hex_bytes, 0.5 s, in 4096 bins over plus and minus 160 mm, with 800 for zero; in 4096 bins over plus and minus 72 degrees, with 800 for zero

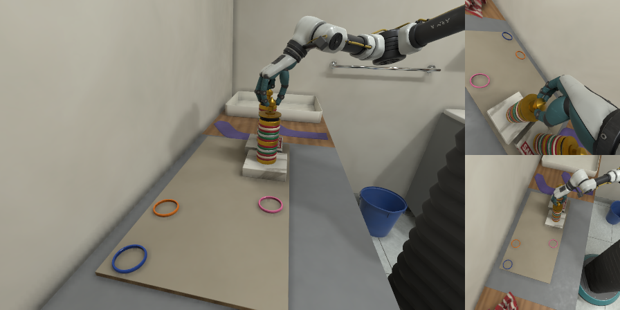R 127 182 733, 0 100 1, -97 0 -22, 22, tips 15 29 124, 24 66 125, 6 66 124, -10 40 59, -21 41 54. Base. Camera 438, 1 45 89, 100 -2 0

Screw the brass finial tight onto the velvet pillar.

7F88128058027FDD54EAE7F27D181180481880E80A81D80F7F48157E67FE8067EF800800800
